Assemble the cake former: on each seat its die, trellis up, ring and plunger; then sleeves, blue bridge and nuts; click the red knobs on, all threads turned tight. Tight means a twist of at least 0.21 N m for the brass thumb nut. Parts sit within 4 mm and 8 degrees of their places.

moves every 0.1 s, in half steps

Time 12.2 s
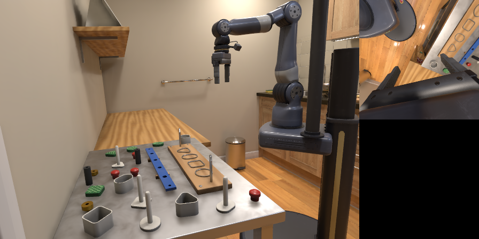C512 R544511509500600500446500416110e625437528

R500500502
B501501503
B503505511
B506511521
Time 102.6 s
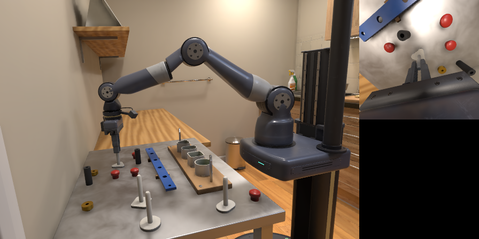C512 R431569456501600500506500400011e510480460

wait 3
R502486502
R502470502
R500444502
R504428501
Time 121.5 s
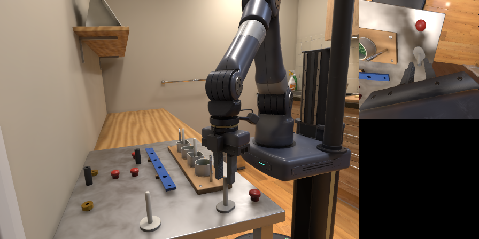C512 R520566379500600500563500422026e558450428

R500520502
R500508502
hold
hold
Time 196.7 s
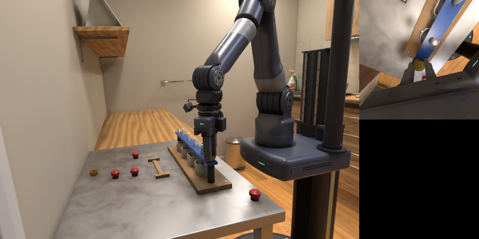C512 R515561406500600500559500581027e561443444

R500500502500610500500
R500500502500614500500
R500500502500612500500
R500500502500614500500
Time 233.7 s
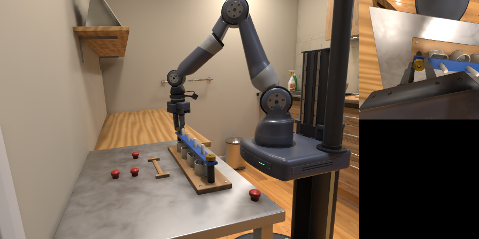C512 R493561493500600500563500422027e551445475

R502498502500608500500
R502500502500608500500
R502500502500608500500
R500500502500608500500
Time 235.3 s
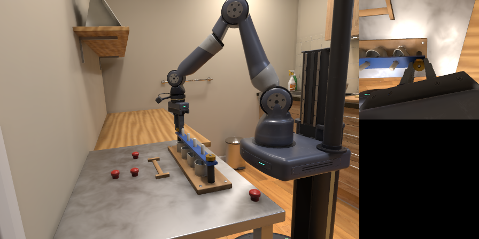C512 R493561493500600500460500592027e551445475

R502498502500600500500
R502498502500562500500
R502498502500522500500
hold
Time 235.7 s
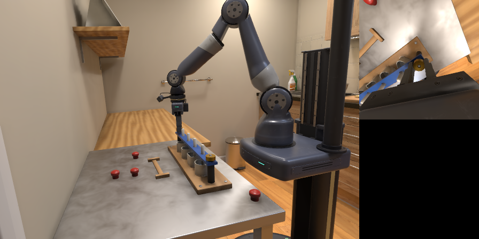C512 R493561493500600500508500600027e551445475

hold
R502498502500500500510
hold
hold
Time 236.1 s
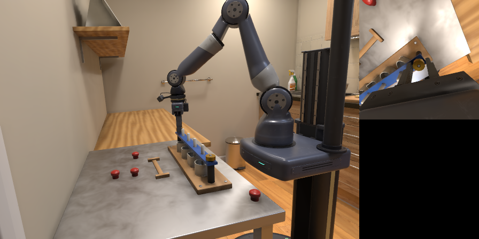C512 R493561493500600500508500600037e551445475

R500500500
R500500500500492500500
R500500500500452500500
R500500500500410500500
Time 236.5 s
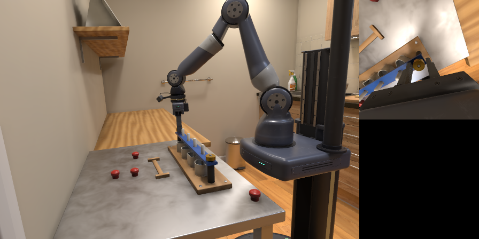C512 R493561493500600500493500600037e551445475

R502500500500392500500
R502500500500388500500
R500500500500388500500
R500500500500388500500
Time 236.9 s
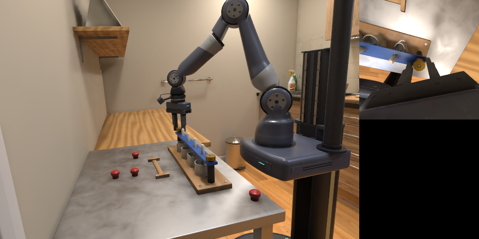C512 R493561493500600500428500569037e551445475

R500498500500390500500
R502498500500388500500
R502498502500390500500
R500500502500390500500
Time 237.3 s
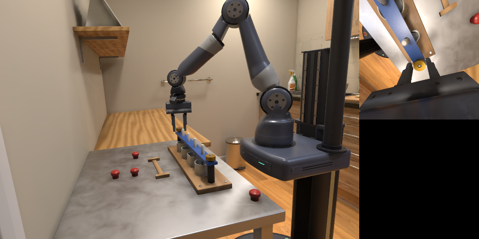C512 R493561493500600500401500483037e552445475

R500500500500386500500
R500500500500386500500
R502498500500388500500
R500500500500390500500
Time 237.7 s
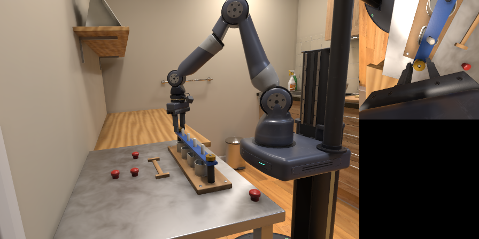C512 R493561493500600500448500415037e552445475

R500500500500388500500
R500500502500390500500
R502498502500388500500
R502498500502388500500
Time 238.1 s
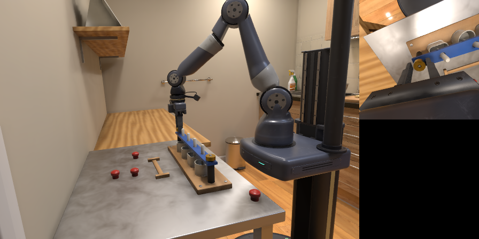C512 R493561493500600499530500405037e551445475

R502500500502388500500
R500500500500388500500
R500500500500388500500
R500498500500388500500
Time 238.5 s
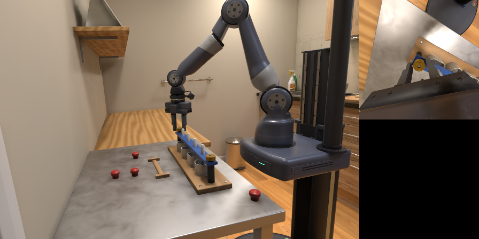C512 R493561493500600500591500458037e551445475

R502498500500386500500
R502500502500388500500
R502500502500390500500
R500500500500396500500
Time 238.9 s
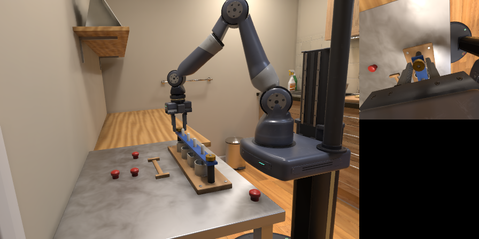C512 R493561493500600500591500541037e551445475

R500498500500436500500
R500500500500478500500
hold
hold
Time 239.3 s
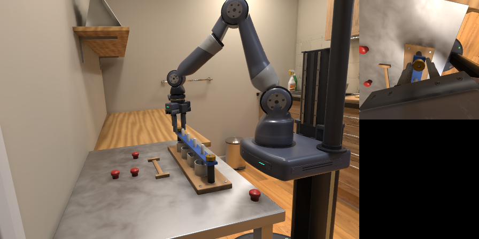C512 R493561493500600500576500565037e551445475

R502498500500500500478
hold
hold
hold
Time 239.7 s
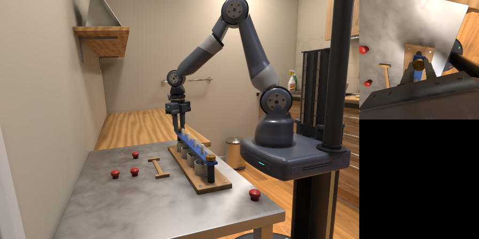C512 R493561493500600500576500565027e551445475

R502500502500508500500
R502500502500546500500
R502500502500588500500
R502500502500610500500
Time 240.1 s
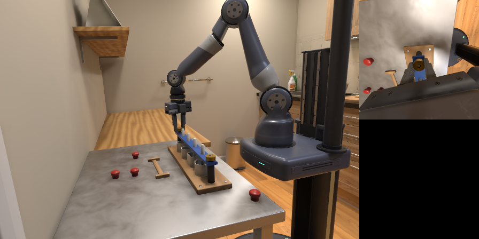C512 R493561493500600500593500536027e551445475

R502500502500612500500
R502500502500612500500
R502500502500614500500
R502500502500614500500
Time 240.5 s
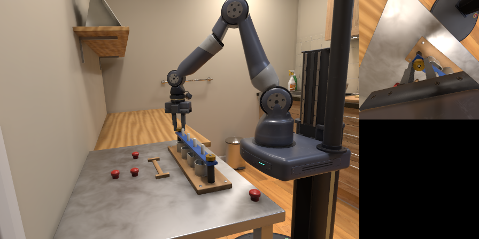C512 R493561493500600500589500455027e551445475

R502500502500614500500
R502500502500612500500
R502500502500612500500
R502500502500612500500
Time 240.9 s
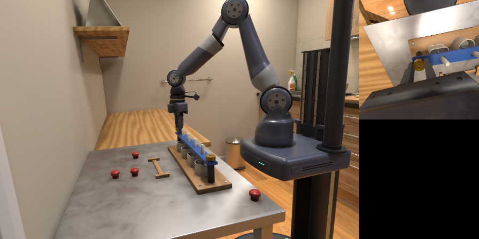C512 R493561493500600500535500406027e551445475

R502500502500614500500
R502500502500612500500
R502500502500612500500
R502500502500612500500
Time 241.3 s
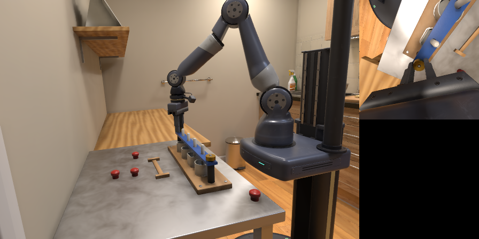C512 R493561493500600500444500417027e551445475

R502500502500614500500
R502500502500612500500
R502500502500612500500
R502500502500614500500
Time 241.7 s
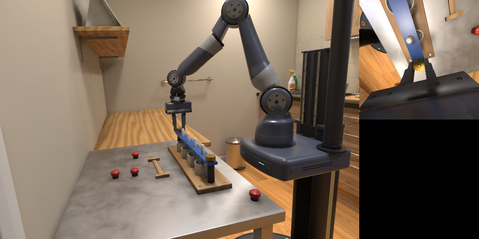C512 R493561493500600500401500487027e551445475

R502500502500614500500
R502500502500614500500
R502500502500614500500
R502500502500612500500
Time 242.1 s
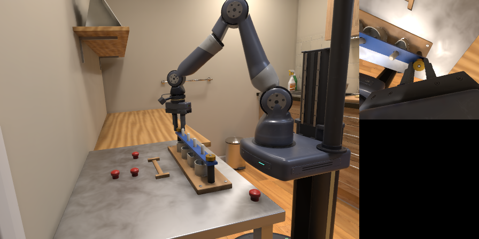C512 R493561493500600500425500566027e551445475

R502500502500612500500
R502500502500614500500
R502500502500606500500
R502500502500568500500
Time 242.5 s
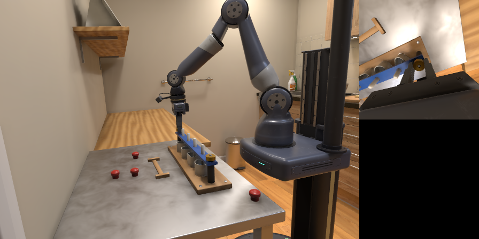C512 R493561493500600500488500599027e551445475

R502500502500524500500
hold
hold
R502500502500500500510
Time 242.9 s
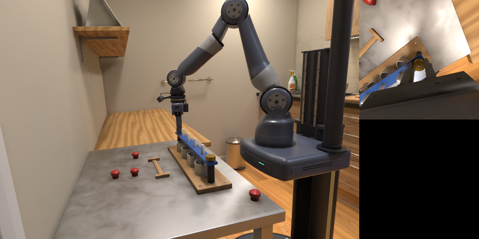C512 R493561493500600500508500600027e551445475

hold
hold
hold
R500498500500492500500
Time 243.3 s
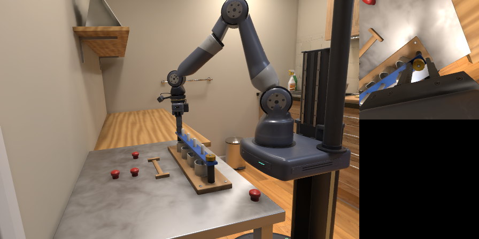C512 R493562493500600500508500600037e551445475

R500498500500454500500
R500500500500412500500
R500500500500392500500
R500500500500386500500
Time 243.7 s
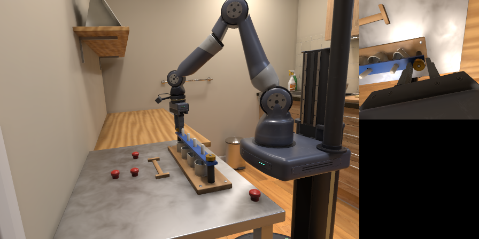C512 R493562493500600500454500589037e551445475

R500500500500388500500
R502500500500390500500
R502498500500388500500
R500498500500390500500
